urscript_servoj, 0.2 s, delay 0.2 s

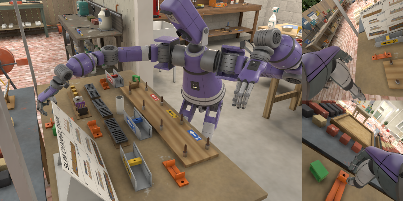R joints 121 58 -99 49 76 -52 34, 636 -566 82, 0 0 -100, 81 -58 0, 20, tips 15 29 124, 24 65 125, 6 64 125, -10 40 66. L joints 140 73 -73 106 91 -90 24, 479 325 318, 0 0 -100, -99 17 0, 96, tips 15 12 123, 21 -106 124, 4 -106 125, -13 -107 122. Torso joints 394. Base. Camera 1324 423 728, -77 -43 -47, -49 87 0
servoj([2.1143, 1.0086, -1.7351, 0.8501, 1.3308, -0.9159, 0.5889]) # right
rq_move(202) # right
set_thumb([0.015, 0.029, 0.124]) # right
set_index([0.024, 0.065, 0.125]) # right
set_middle([0.006, 0.064, 0.125]) # right
set_ring([-0.010, 0.040, 0.066]) # right
servoj([2.4463, 1.2759, -1.2734, 1.8427, 1.5906, -1.5752, 0.4182]) # left
rq_move(0) # left
set_thumb([0.015, 0.012, 0.123]) # left
set_index([0.021, -0.106, 0.124]) # left
set_middle([0.004, -0.106, 0.125]) # left
set_ring([-0.013, -0.107, 0.122]) # left
set_torso([0.394])
set_base([0.000, 0.000, 0.0000])

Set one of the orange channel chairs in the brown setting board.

servoj([2.0235, 0.9877, -1.7222, 0.8154, 1.3331, -0.8442, 0.6110]) # right
set_thumb([0.015, 0.030, 0.124]) # right
